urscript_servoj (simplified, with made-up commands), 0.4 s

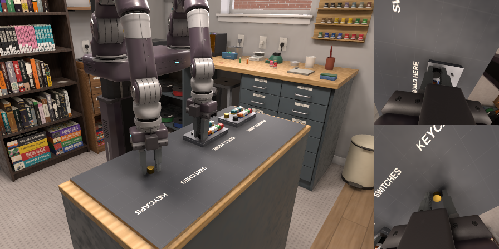R joints 22 42 36 85 0 17 8, 416 -333 872, 1 0 -100, -50 -86 0, 30. L joints -39 53 21 76 -1 30 -50, 413 -101 892, 1 0 -100, -100 0 -1, 20. Torso joints 803. Base. Camera 917 -755 1283, -60 69 -40, 75 66 1
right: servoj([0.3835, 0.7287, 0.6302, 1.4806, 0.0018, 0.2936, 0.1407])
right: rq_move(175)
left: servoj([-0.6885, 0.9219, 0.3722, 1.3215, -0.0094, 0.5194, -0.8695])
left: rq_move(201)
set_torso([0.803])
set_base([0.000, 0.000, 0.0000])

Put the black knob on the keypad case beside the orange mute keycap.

right: servoj([0.3836, 0.7317, 0.6275, 1.4765, 0.0019, 0.2988, 0.1405])
left: servoj([-0.6881, 0.9508, 0.3746, 1.3031, -0.0092, 0.5092, -0.8705])
left: rq_move(255)
set_base([0.000, 0.000, 0.0001])
